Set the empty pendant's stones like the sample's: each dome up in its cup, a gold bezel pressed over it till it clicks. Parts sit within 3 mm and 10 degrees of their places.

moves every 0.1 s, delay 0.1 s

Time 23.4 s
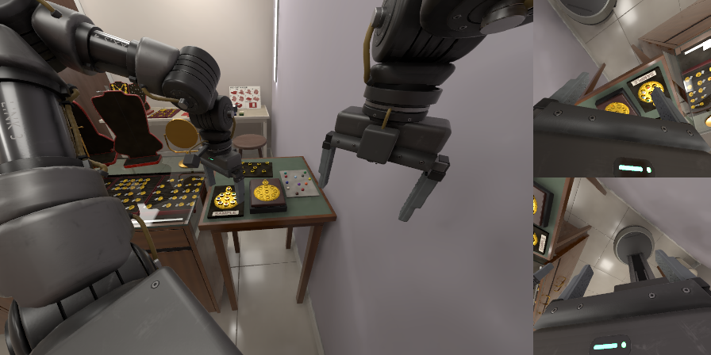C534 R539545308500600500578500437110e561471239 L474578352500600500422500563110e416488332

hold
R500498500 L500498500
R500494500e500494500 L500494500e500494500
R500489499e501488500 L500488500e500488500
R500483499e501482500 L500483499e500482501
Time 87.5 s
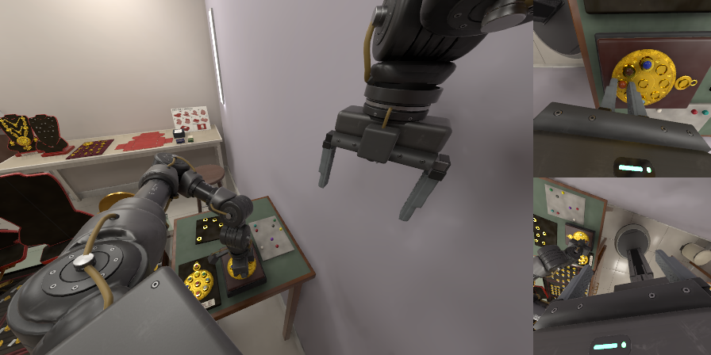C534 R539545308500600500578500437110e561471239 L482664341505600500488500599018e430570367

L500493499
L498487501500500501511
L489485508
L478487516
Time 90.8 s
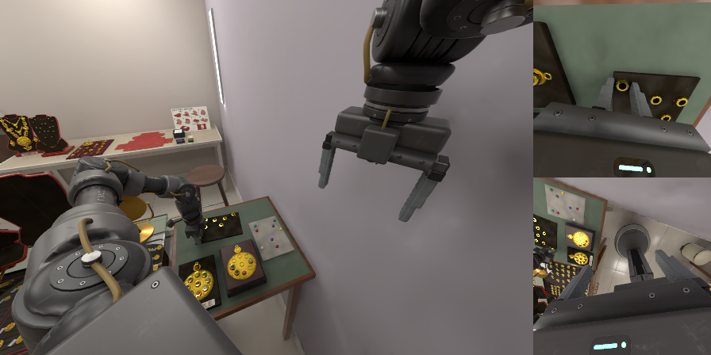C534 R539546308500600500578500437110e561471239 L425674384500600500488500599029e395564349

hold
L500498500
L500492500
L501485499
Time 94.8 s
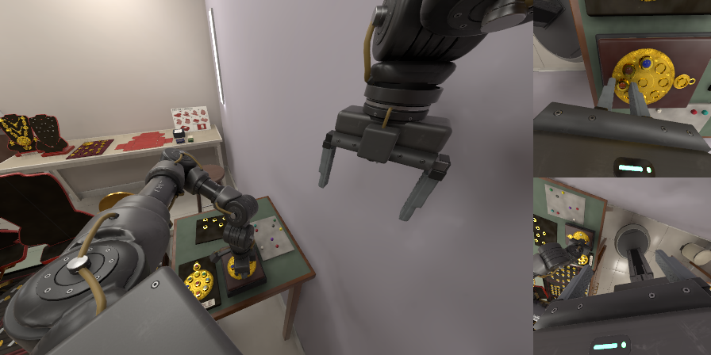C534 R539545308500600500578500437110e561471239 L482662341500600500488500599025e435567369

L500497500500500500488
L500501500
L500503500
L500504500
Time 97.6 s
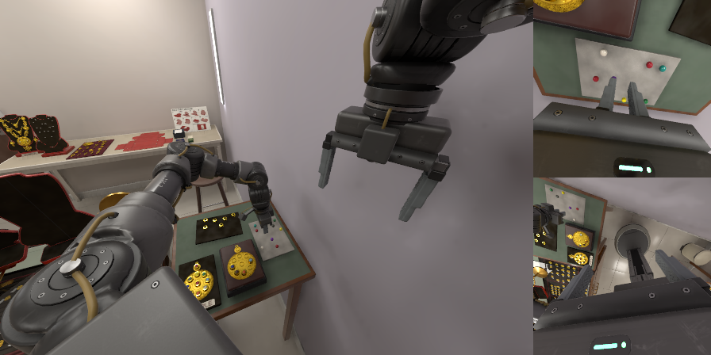C534 R539545308500600500578500437110e561471239 L502660389510599504468499595022e443563371

L521518546502494496500
L519518540502495497500e537514498
L514516528501496498500
L509513518501497499500
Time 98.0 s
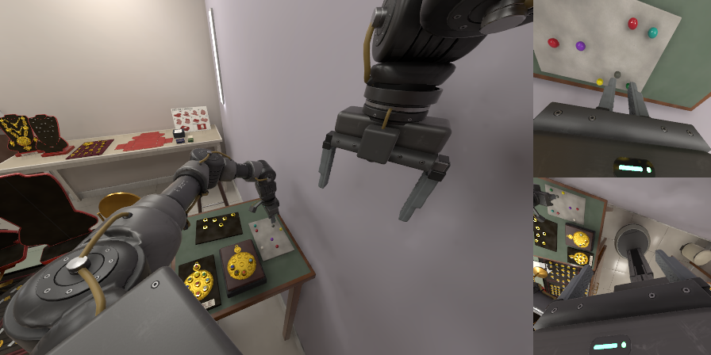C534 R539545308500600500578500437110e561471239 L511667408514599506460500592022e458569370

L505507508
hold
hold
hold
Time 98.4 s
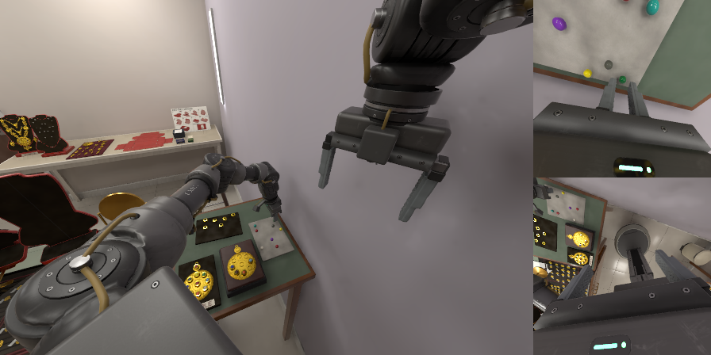C534 R539546308500600500578500437110e561471239 L513670413515599507458500591022e464572369

hold
L501507501500500499500
L502512501499500499500
L502511500
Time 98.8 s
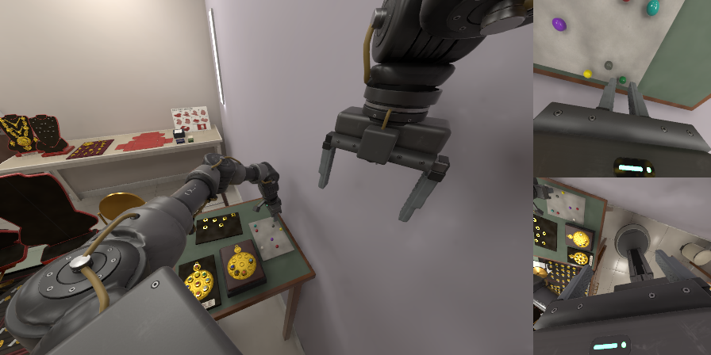C534 R539546308500600500578500437110e561471239 L513671413516599507458500591022e464573369

L501506500
L500503500
hold
hold
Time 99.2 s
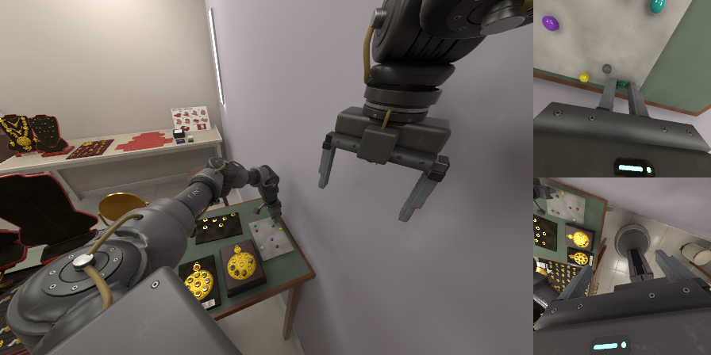C534 R539546308500600500578500437110e561471239 L514674413516599506458501591022e466576368

L500500500500500500478
hold
hold
hold
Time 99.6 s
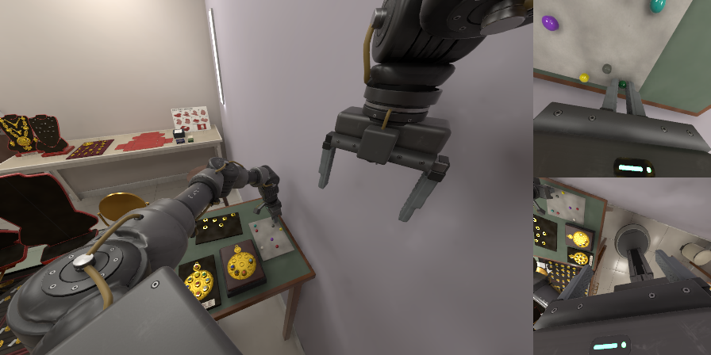C534 R539546308500600500578500437110e561471239 L514674413516599506458501591013e467576368

L500498500
L498492499
L496485497500501500500
L491481488500505500500
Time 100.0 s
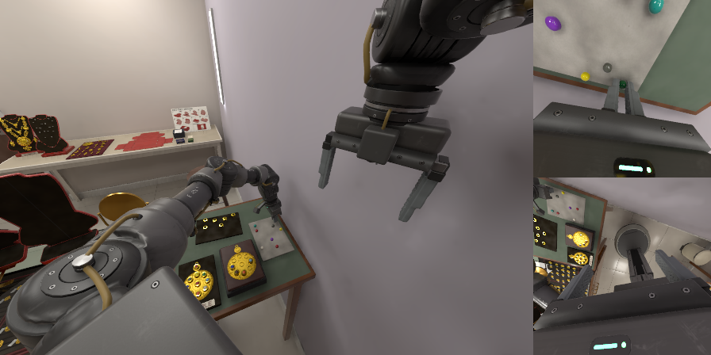C534 R539546308500600500578500437110e561471239 L513672413516599506458501591012e466575369

L486481477500509499500
L480481466500513499500
L476482458500516500500e453480500
L475483454499518500500
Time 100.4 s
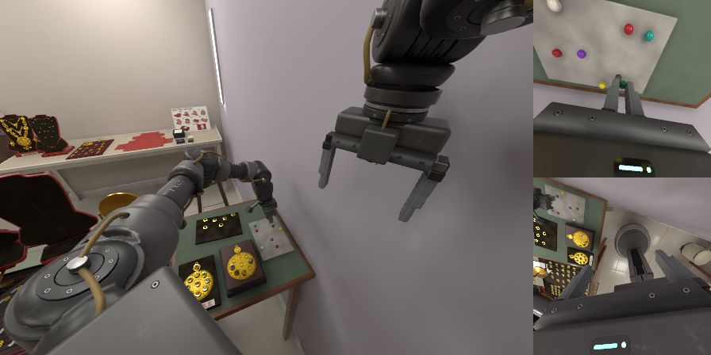C534 R539546308500600500578500437110e561472239 L507665403517598505471500596012e451569370

L474486452499518500500
L474488452499518501500
L475490452500517501500
L474492452500517500500
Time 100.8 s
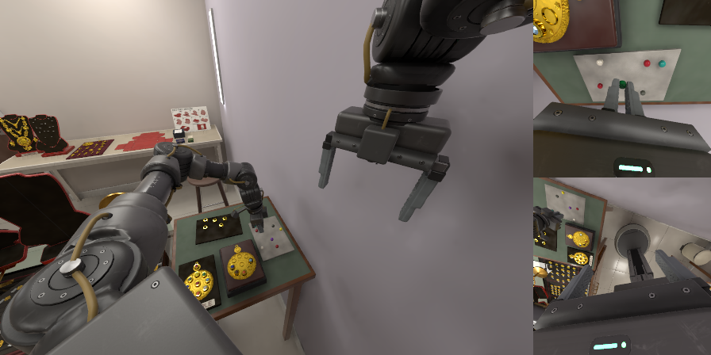C534 R539546308500600500578500437110e561472239 L496659384517598501496500600012e433563369

L474495452500518500500e471494491
L476499454499517500500
L480503458499515500500
L486506469499511500500
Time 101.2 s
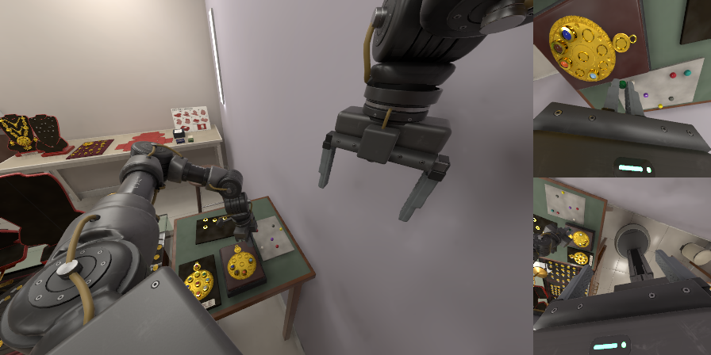C534 R539545308500600500578500437110e561471239 L486657364517598497520500598012e421560365

L492507480500507500500
L496505491
L499502497500501501500
hold
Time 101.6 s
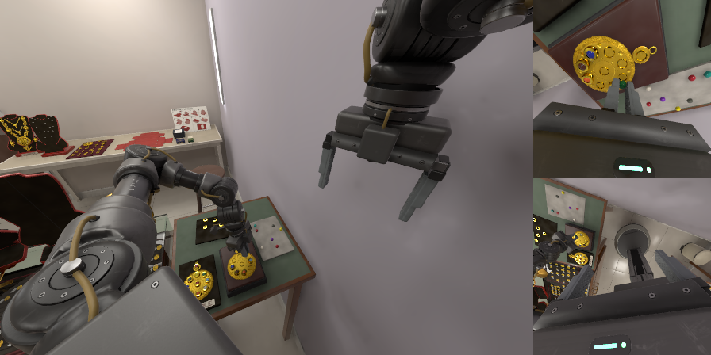C534 R539545308500600500578500437110e561471239 L483659357517598495529500596012e417562363

hold
hold
L500505500
L500510500
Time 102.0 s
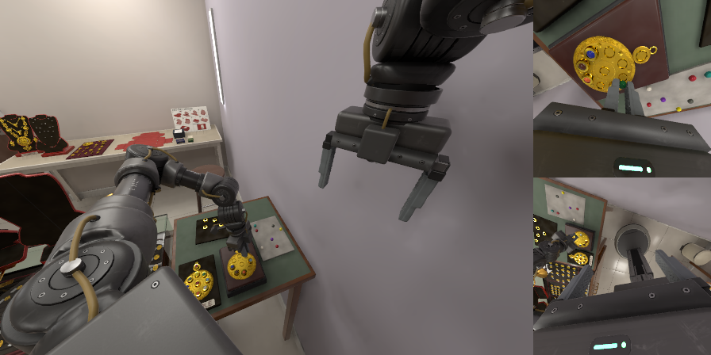C534 R539545308500600500578500437110e561471239 L483659357516599495529500596012e417562364

L500511500
L500507500
L500505500
L500503500500500500510
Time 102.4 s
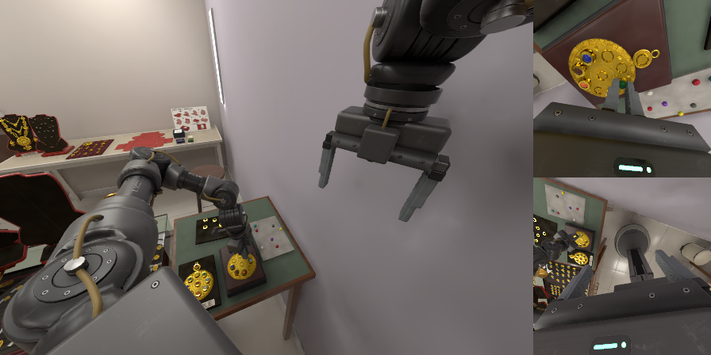C534 R539545308500600500578500437110e561471239 L483663357516599495529500596012e418564364

L500501500500500500506
hold
hold
hold
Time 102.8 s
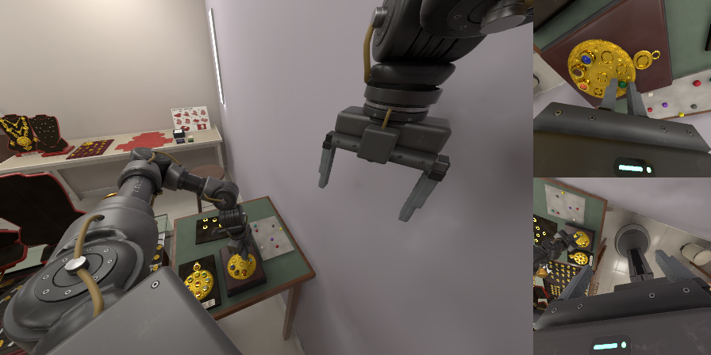C534 R539545308500600500578500437110e561471239 L483664357516599495529500596018e418565364

hold
hold
L499493500
L497487502500500500511
L490485510
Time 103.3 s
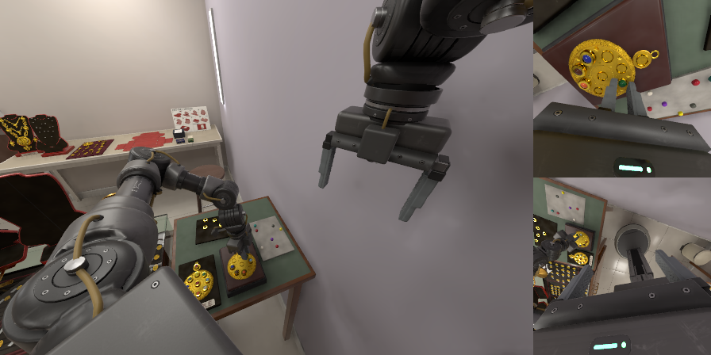C534 R539545308500600500578500437110e561471239 L482662357516599495529500596018e418564364

L483487520501500502500
L475492531501500503500
L471497537501500504500e489492495
L469502541501500504500
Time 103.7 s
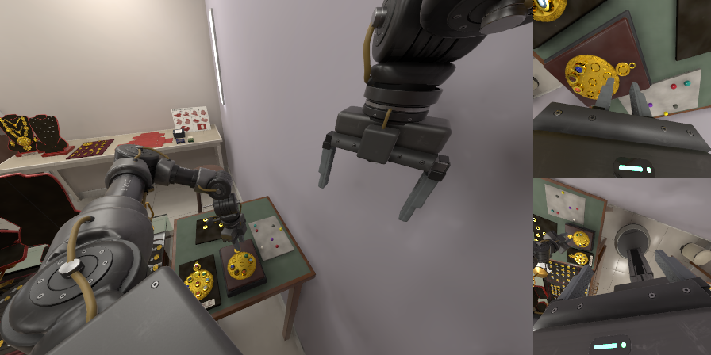C534 R539545308500600500578500437110e561471239 L474658367514599496529500596029e413561362

L470505541502501504500
L469508540502500504500
L470510540501500505500
L470512540501500505500
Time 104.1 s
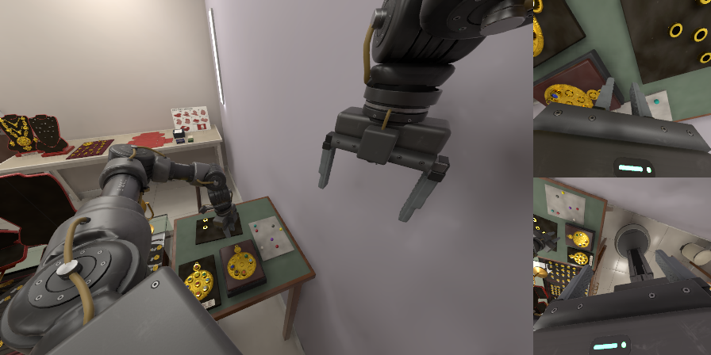C534 R539546308500600500578500437110e561471239 L462660384508600498529500596029e410560360

L471514539502500504500
L473515536502500504500e513503506
L477516532502500504500
L484514524
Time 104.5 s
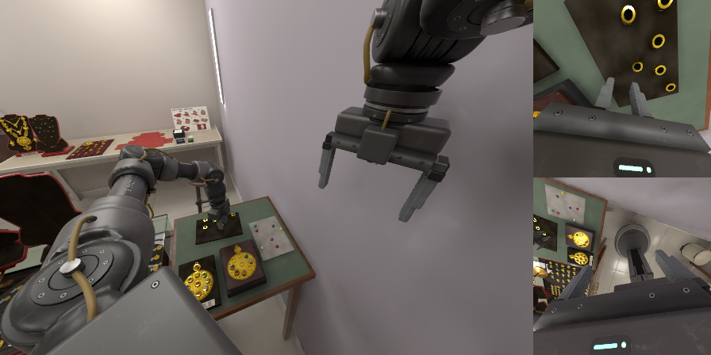C534 R539546308500600500578500437110e561472239 L450666400502600499530501596029e414562362

L490511514501500502500
L495505506
hold
hold
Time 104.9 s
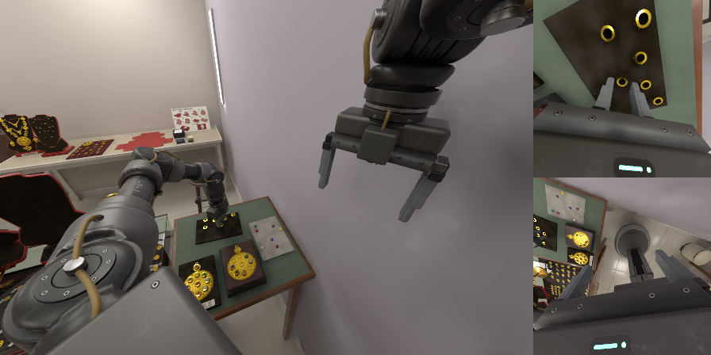C534 R539546308500600500578500437110e561472239 L446670405500600500530500595029e419564364

hold
L500500500
L500503500
L500509500
L501511499
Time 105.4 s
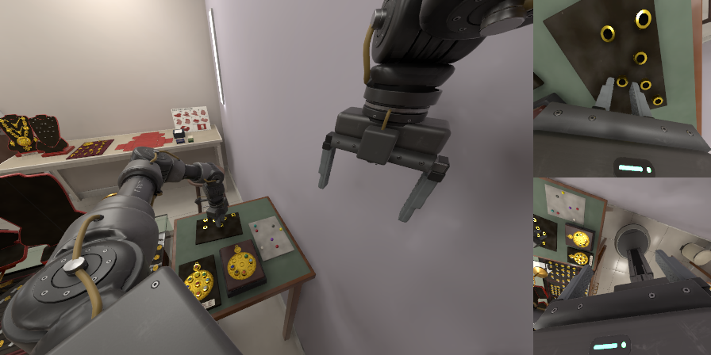C534 R539546308500600500578500437110e561472239 L446671405500600500530500596029e419565364

L501508499
L500504500
hold
hold
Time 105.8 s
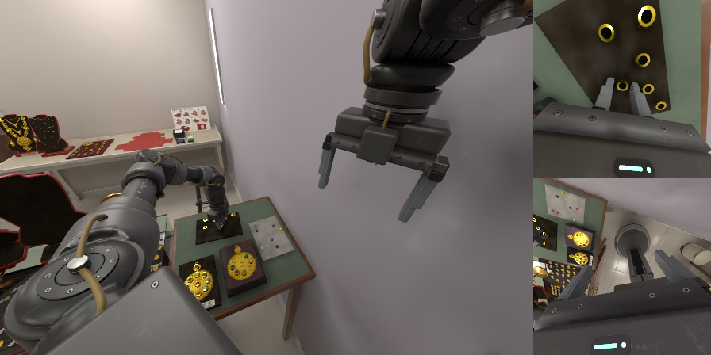C534 R539546308500600500578500437110e561472239 L446674405500600500530500595029e420567364

L500499499500500500471
hold
L500500500
hold
hold
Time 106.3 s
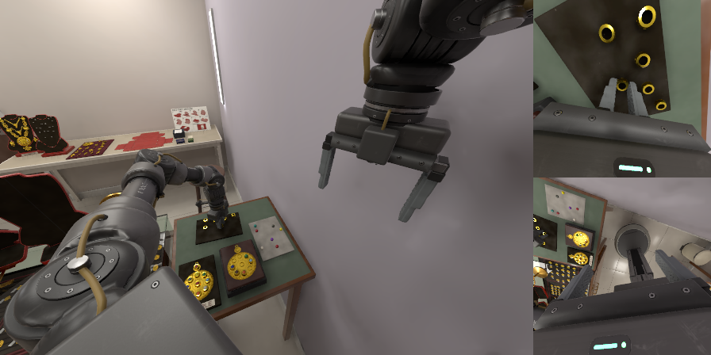C534 R539546308500600500578500437110e561472239 L446674405500600500530500596020e420567364

hold
L500499500
L500492500
L502485498
L508481490
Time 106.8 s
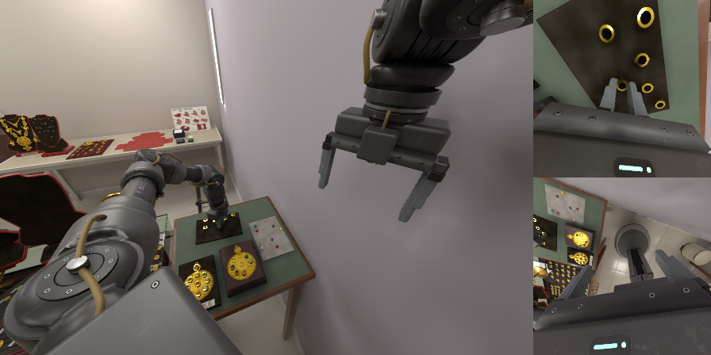C534 R539546308500600500578500437110e561472239 L446672405500600500530500596020e420566364

L515480480
L522480470
L528480464
L530482461e498491500
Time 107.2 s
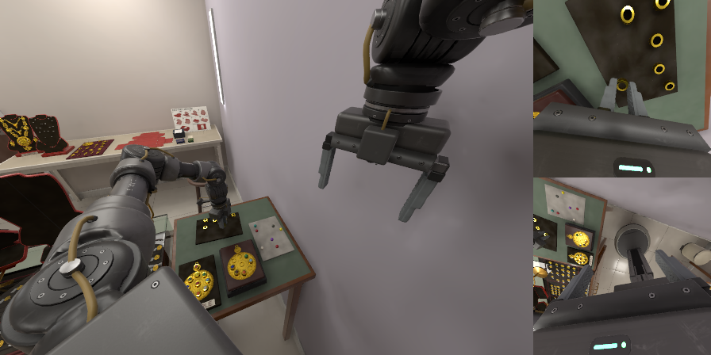C534 R539546308500600500578500437110e561472239 L453664396500600500530500596020e415562363

L531484460
L532487460
L531489459
L531491459
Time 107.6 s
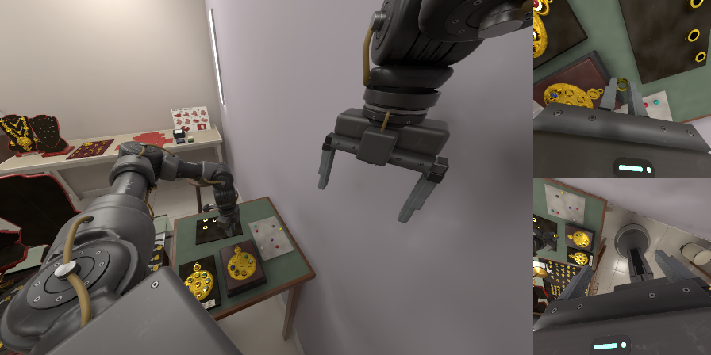C534 R539546308500600500578500437110e561472239 L466658380500600500530500596020e415559363

L531494459e521499509
L530498461e524500510
L527501465e526503509
Re500500500 L520504474e522504507
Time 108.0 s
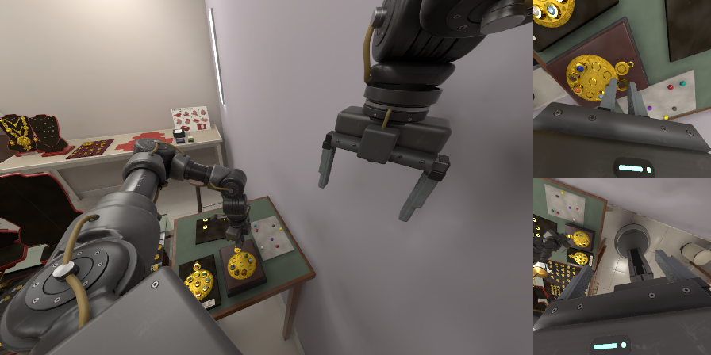C534 R539545308500600500578500437110e561471239 L478656363500600500530500595020e423559366

L513507484e516504505
L506506492
hold
hold
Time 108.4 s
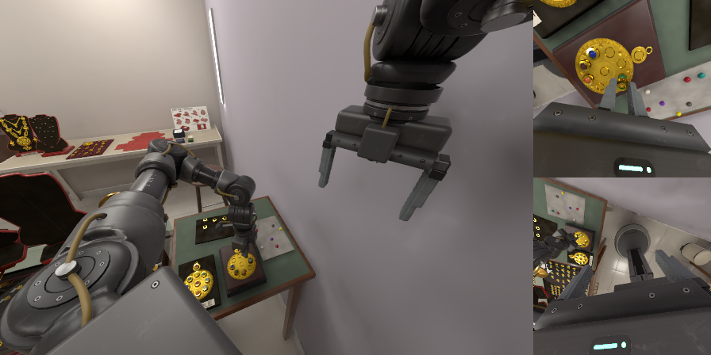C534 R539545308500600500578500437110e561471239 L483657357500600500530500596020e430560368

hold
L500499500
hold
hold
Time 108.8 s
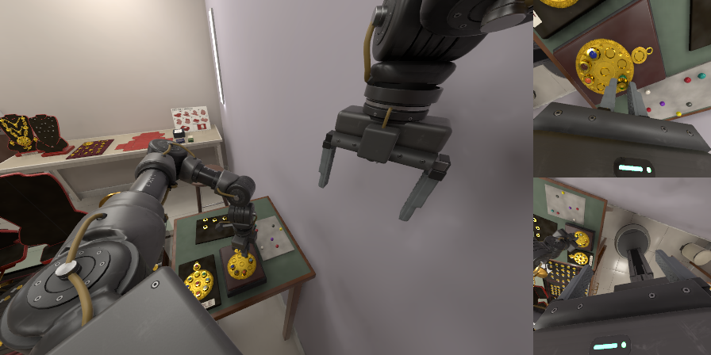C534 R539545308500600500578500437110e561471239 L483657357500600500530500596020e430560368

hold
L500499500
hold
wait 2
L500507500
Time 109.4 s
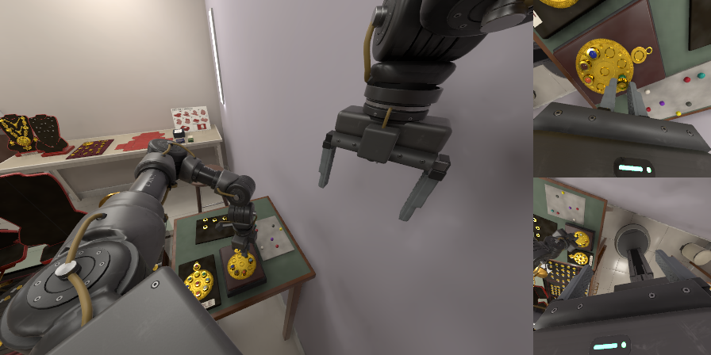C534 R539545308500600500578500437110e561471239 L483657357500600500530500595020e430560368

L500514500
L500515500
L500511500
L500506500
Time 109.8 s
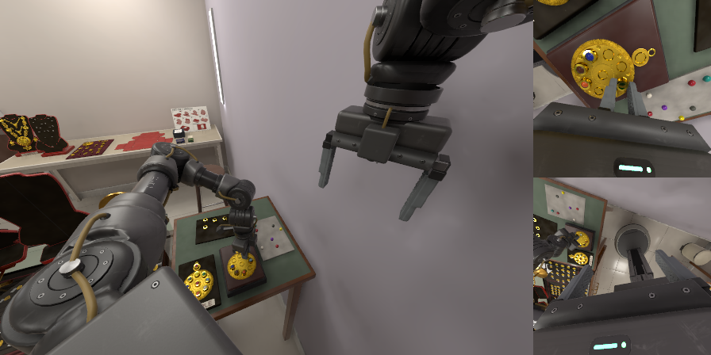C534 R539545308500600500578500437110e561471239 L483662357500600500530500595020e431563368

L500503500500500500510
L500501499500500500505
hold
hold
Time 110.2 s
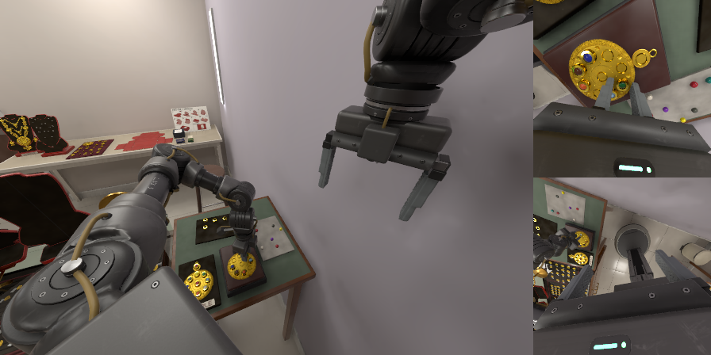C534 R539545308500600500578500437110e561471239 L483663357500600500530500595025e431564368

L500499500
L500494500
L500489500
L500491500
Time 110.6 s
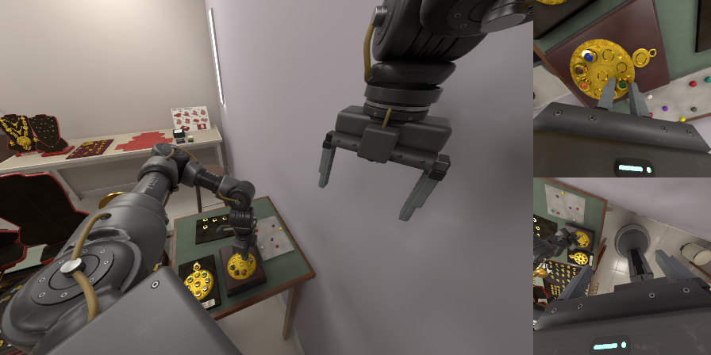C534 R539545308500600500578500437110e561471239 L483662357500600500530500596025e431563368

L501496500500500500488
L501500500
L501502500
L500504499
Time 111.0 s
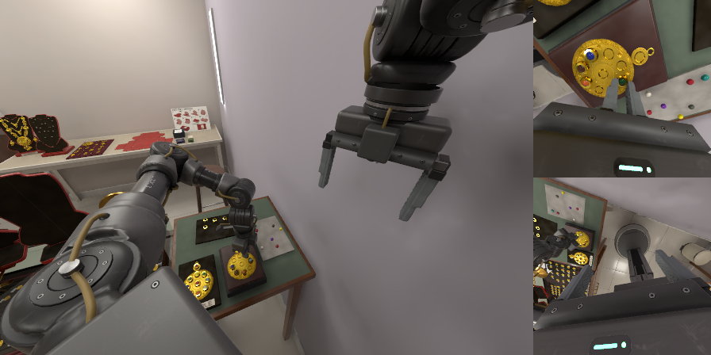C534 R539545308500600500578500437110e561471239 L483660357500600500530500596013e431562368

L500506499
L500507500
L500509500
L500511500
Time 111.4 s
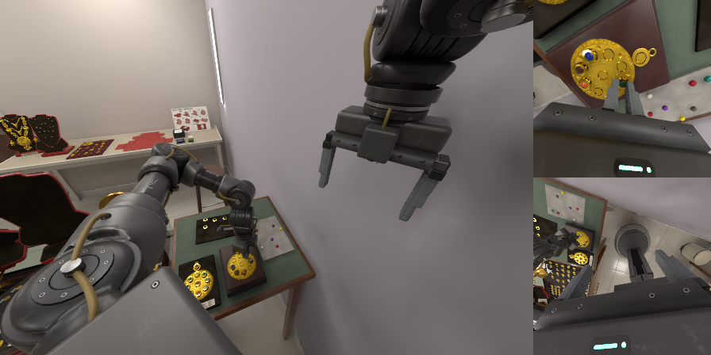C534 R539545308500600500578500437110e561471239 L483662357500600500530500595013e431563368

L500514500500500500500
L500514501
hold
hold
L500506500
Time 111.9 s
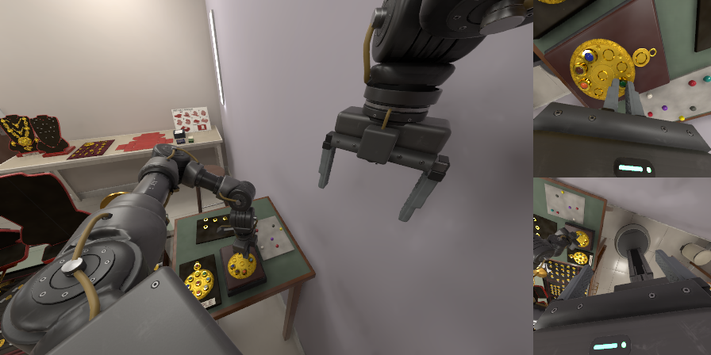C534 R539545308500600500578500437110e561472240 L483663358500600501530499596013e431564370

L501498502499499500509
L508492512499496499500
L516489525500492499500e509490503
L523492536501488499500e516493504
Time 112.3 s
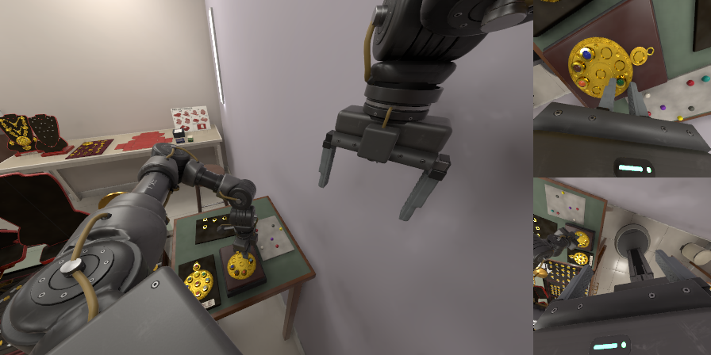C534 R539545308500600500578500437110e561471238 L484661359500600500527500596022e432563368

Re500499500 L527498544501486499500e523497505
L529504548500485498500e527500505
L530507550500485498500
L530508551501485498500
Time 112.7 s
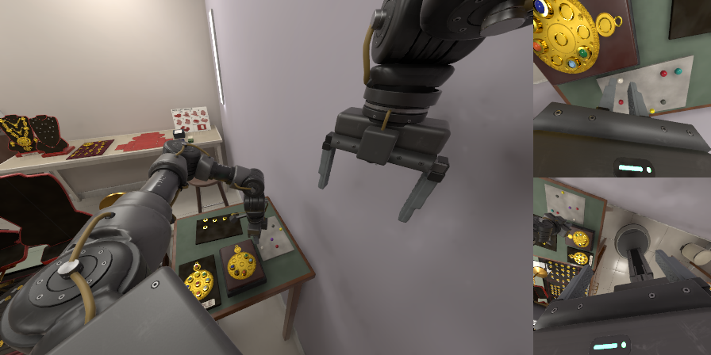C534 R539545308500600500578500437110e561471239 L494660376502600500509500600022e440562371

L528511548501486499500
L526513543501486499500
L524514537501487498500
L517515527501491498500
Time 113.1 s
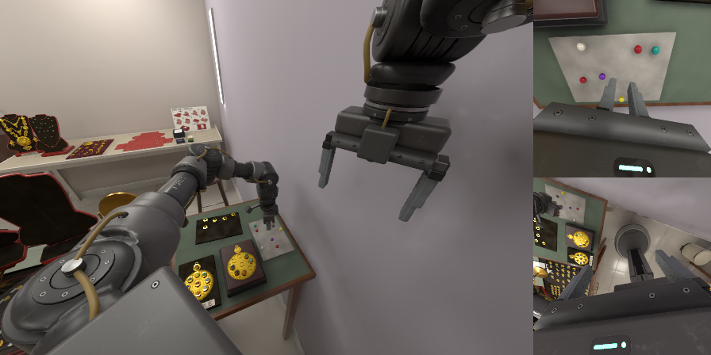C534 R539545308500600500578500437110e561471239 L506665396503600501488500599022e457566371

L510514516501494499500
L504509507
hold
L500500499500500500500
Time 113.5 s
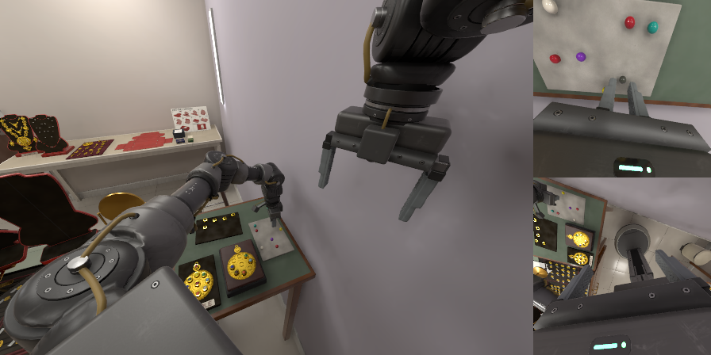C534 R539545308500600500578500437110e561471238 L511670404505600502478499598022e466571369

hold
hold
L500506500
L500512500
